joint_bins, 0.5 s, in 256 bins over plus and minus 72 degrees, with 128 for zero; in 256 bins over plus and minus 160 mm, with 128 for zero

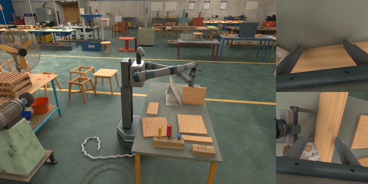R joints 106 6 -104 55 -81 100 -134, 745 -98 241, 0 -27 -96, -1 -96 27, 81. L joints 81 11 -104 54 -44 47 110, 745 -93 19, -1 -71 -70, 100 -1 0, 128. Torso joints 625. Base. Camera 434 -2355 1220, -15 89 -44, 99 16 -1

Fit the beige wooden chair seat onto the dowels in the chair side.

130 136 128 139 127 125 131 160 128 128 128 129 128 127 128 255 128 128 128 128
